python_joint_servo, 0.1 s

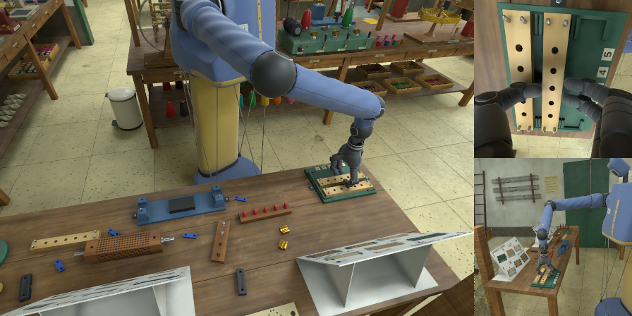R joints 90 12 -114 89 -66 -1 10, 762 52 34, 1 0 -100, -92 39 -1, 35, tips 0 -30 158, 15 27 160, -15 27 160. Torso joints 759. Base. Camera 1098 -800 880, -57 45 -68, 60 80 2
arm.servo_j([1.566, 0.207, -1.984, 1.548, -1.156, -0.015, 0.175])
arm.gripper.move(0.035)
arm.move_thumb(0.000, -0.030, 0.158)
arm.move_index(0.015, 0.027, 0.160)
arm.move_middle(-0.015, 0.027, 0.160)
torso.move(0.759)
base.move(0.000, 0.000, 0.000)

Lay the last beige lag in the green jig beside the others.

arm.servo_j([1.588, 0.220, -1.969, 1.574, -1.175, -0.004, 0.186])
arm.gripper.move(0.041)
arm.move_thumb(0.000, -0.034, 0.159)
arm.move_index(0.015, 0.030, 0.160)
arm.move_middle(-0.015, 0.030, 0.160)
